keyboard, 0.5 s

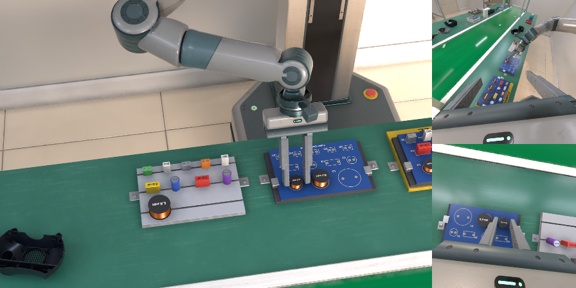R 153 1267 942, 5 93 -37, -99 0 -15, 35. L 576 994 1061, -76 58 -31, -54 -29 79, 128. Base. Camera 1306, -1 77 63, 100 2 0

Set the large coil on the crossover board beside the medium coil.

R> a49 r35 s11
